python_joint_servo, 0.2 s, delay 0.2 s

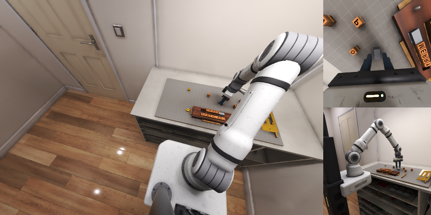R joints 17 41 102 0 38 102, 581 -160 910, 0 0 -100, -87 49 0, 32. Torso joints 557. Base. Camera -9 168 1574, 52 14 -84, 26 -97 0
arm.servo_j([0.298, 0.716, 1.772, -0.001, 0.657, 1.781])
arm.gripper.move(0.032)
torso.move(0.557)
base.move(0.000, 0.000, 0.000)

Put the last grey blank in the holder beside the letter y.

arm.servo_j([0.299, 0.751, 1.774, -0.001, 0.620, 1.780])
